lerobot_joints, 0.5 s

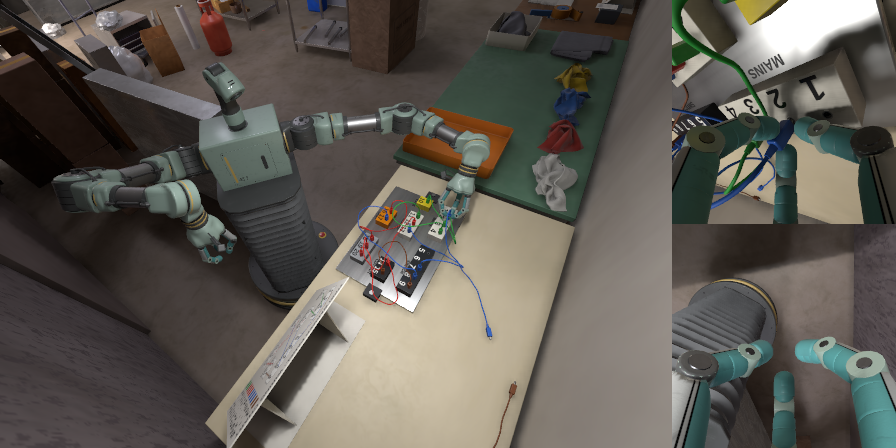R joints 126 30 -104 104 -93 106 -54, 437 -119 228, 0 0 -100, 0 -100 0, 23, tips 0 -19 146, 17 9 147, -17 10 147. L joints 91 85 -91 58 -89 97 71, 429 639 65, 36 -38 -85, -54 66 -52, 15, tips 0 18 145, 14 -4 144, -13 -5 143. Torso joints 266. Base. Camera 984 157 947, -59 8 -80, 26 96 -10
{"right_j1.pos": 126.2, "right_j2.pos": 30.0, "right_j3.pos": -104.1, "right_j4.pos": 104.2, "right_j5.pos": -92.5, "right_j6.pos": 106.1, "right_j7.pos": -53.9, "right_grip.pos": 16, "right_thumb_x.pos": 0.0, "right_thumb_y.pos": -19.0, "right_thumb_z.pos": 146.3, "right_index_x.pos": 16.9, "right_index_y.pos": 9.4, "right_index_z.pos": 146.6, "right_middle_x.pos": -16.9, "right_middle_y.pos": 10.0, "right_middle_z.pos": 146.8, "left_j1.pos": 90.5, "left_j2.pos": 84.6, "left_j3.pos": -90.9, "left_j4.pos": 58.4, "left_j5.pos": -88.6, "left_j6.pos": 96.9, "left_j7.pos": 71.2, "left_grip.pos": 11, "left_thumb_x.pos": 0.0, "left_thumb_y.pos": 18.3, "left_thumb_z.pos": 145.5, "left_index_x.pos": 14.3, "left_index_y.pos": -4.5, "left_index_z.pos": 144.0, "left_middle_x.pos": -12.8, "left_middle_y.pos": -5.0, "left_middle_z.pos": 143.0, "t1.pos": 265.7, "forward.pos": 0.0, "left.pos": 0.0, "turn_left.pos": 0.0}

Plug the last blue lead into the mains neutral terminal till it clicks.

{"right_j1.pos": 126.3, "right_j2.pos": 30.1, "right_j3.pos": -104.1, "right_j4.pos": 104.3, "right_j5.pos": -92.5, "right_j6.pos": 106.1, "right_j7.pos": -53.8, "right_grip.pos": 16, "right_thumb_x.pos": 0.0, "right_thumb_y.pos": -19.0, "right_thumb_z.pos": 146.3, "right_index_x.pos": 17.0, "right_index_y.pos": 9.4, "right_index_z.pos": 146.5, "right_middle_x.pos": -16.6, "right_middle_y.pos": 9.8, "right_middle_z.pos": 146.7, "left_j1.pos": 100.7, "left_j2.pos": 78.0, "left_j3.pos": -94.1, "left_j4.pos": 65.6, "left_j5.pos": -121.1, "left_j6.pos": 113.2, "left_j7.pos": 81.2, "left_grip.pos": 12, "left_thumb_x.pos": 0.0, "left_thumb_y.pos": 18.8, "left_thumb_z.pos": 145.6, "left_index_x.pos": 15.0, "left_index_y.pos": -6.2, "left_index_z.pos": 144.3, "left_middle_x.pos": -13.7, "left_middle_y.pos": -6.4, "left_middle_z.pos": 143.5, "t1.pos": 265.8, "forward.pos": 0.0, "left.pos": -0.1, "turn_left.pos": 0.0}
